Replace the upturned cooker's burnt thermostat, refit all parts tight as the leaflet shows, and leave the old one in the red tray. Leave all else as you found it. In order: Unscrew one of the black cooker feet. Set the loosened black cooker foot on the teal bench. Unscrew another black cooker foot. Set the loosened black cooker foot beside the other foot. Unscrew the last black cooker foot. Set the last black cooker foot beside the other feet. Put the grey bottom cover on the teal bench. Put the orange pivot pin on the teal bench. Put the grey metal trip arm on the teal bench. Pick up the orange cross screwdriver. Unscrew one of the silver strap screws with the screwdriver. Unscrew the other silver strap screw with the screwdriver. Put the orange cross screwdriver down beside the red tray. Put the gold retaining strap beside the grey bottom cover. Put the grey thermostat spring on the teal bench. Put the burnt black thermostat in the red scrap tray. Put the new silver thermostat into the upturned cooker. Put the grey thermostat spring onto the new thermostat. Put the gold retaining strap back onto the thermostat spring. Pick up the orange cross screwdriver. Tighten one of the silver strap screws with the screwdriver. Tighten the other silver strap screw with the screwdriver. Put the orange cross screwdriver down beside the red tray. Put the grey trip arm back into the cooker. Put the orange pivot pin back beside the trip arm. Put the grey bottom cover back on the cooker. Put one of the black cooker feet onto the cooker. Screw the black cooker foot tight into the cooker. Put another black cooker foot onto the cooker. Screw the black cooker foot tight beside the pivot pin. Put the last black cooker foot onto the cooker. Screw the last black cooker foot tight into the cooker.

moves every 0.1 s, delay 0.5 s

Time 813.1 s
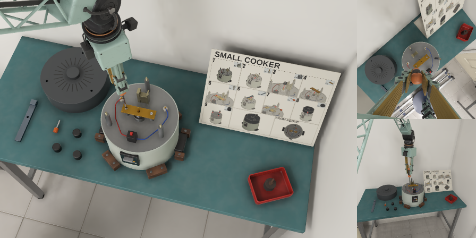C564 R457757401503600499541498409032e390611325

R500503501500541500500
R501503501500540500500
R501503501500540501500
R501503501500541501500
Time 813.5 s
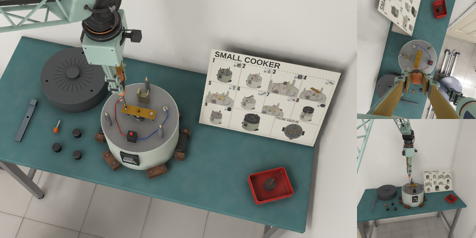C564 R457757401502600499482499402032e390611326

R501503500500541500500
R501503500500540500500
R501503500500541500500
R501503500500541500500
